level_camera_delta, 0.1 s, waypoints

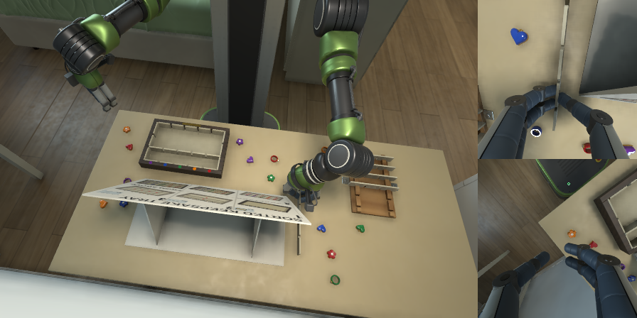R -379 616 521, 0 100 1, 78 0 -63, 22, tips 0 -20 146, 12 19 146, -12 19 146. L 197 703 268, 10 99 -1, -99 10 11, 0, tips 0 8 144, 12 -8 146, -12 -8 146. Base. Camera 730, 3 88 48, 100 -3 0

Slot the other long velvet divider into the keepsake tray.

R500501500500499501501t500501500i500500500m500500500 L500490505499501500500t500482490i500514493m500514493 B500500500
